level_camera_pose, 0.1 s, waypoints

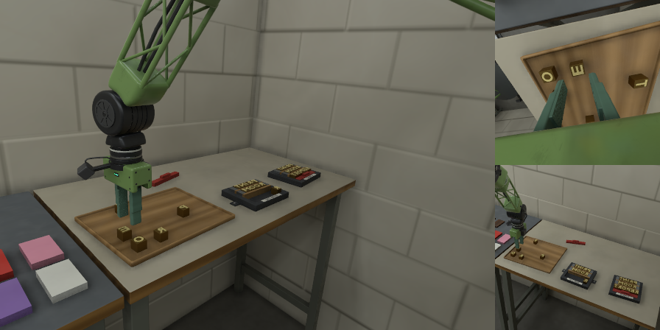R -239 346 618, 0 100 0, -79 0 61, 40. Base. Camera 395, 2 30 95, 100 -8 0
R440587404500600500421500561040 B500500500

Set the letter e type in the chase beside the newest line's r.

R437587402500600500421500561040
